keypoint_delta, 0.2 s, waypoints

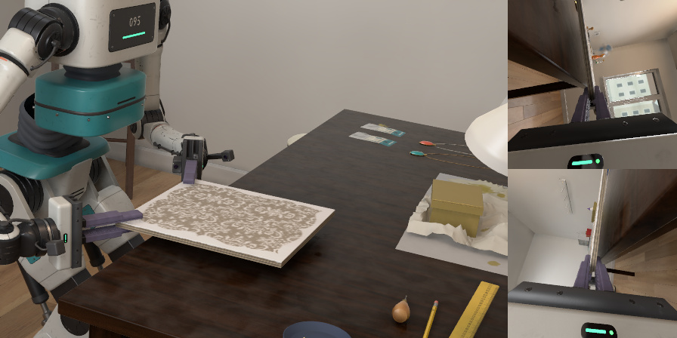R -168 644 1511, 82 -1 57, 2 100 -1, 12. L -79 645 1735, 1 -1 -100, -3 -100 1, 12. Camera 676, 3 32 95, 100 -10 0

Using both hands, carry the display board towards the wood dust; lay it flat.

R497519495501514499500490499 L498519495498512499497488500
